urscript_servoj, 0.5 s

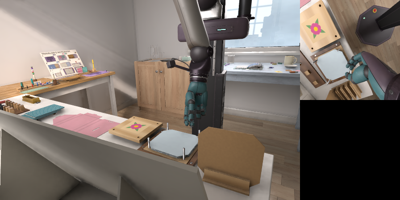R joints 7 72 15 123 20 -38 137, 427 42 69, 82 19 -54, -48 -26 -84, 13, tips 15 33 124, 24 60 125, 6 61 125, -10 40 66, -21 39 60. Torso joints 858. Base. Camera 974 199 331, -83 -46 -31, -46 88 -6
servoj([0.1272, 1.2556, 0.2618, 2.1519, 0.3523, -0.6707, 2.3950])
rq_move(221)
set_thumb([0.015, 0.033, 0.124])
set_index([0.024, 0.060, 0.125])
set_middle([0.006, 0.061, 0.125])
set_ring([-0.010, 0.040, 0.066])
set_little([-0.021, 0.039, 0.060])
set_torso([0.858])
set_base([0.000, 0.000, 0.0000])

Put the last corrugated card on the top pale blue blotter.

servoj([-0.3040, 1.0649, -0.0641, 2.0904, 0.2843, -0.4838, 1.8651])
rq_move(222)
set_index([0.024, 0.061, 0.125])
set_little([-0.021, 0.040, 0.059])
